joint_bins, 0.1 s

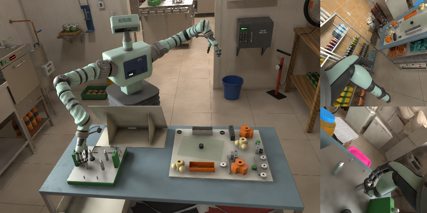R joints 72 93 -92 85 -132 59 -115, 483 -597 101, 0 0 -100, 59 -81 0, 26, tips 12 19 105, 20 57 106, 5 57 105. L joints -30 92 61 111 123 -95 46, 360 471 330, 0 0 -100, -100 0 0, 81, tips 13 10 103, 18 -89 104, 3 -89 105. Torso joints 301. Base. Camera 1557 -816 1003, -71 47 -53, 60 80 -9

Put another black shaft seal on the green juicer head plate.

126 126 128 127 127 126 131 34 128 128 128 128 128 128 128 128 128 128 128 128 128 128 128 128 255 128 128 128 128 128 128 128 128 128 128 128 128 128
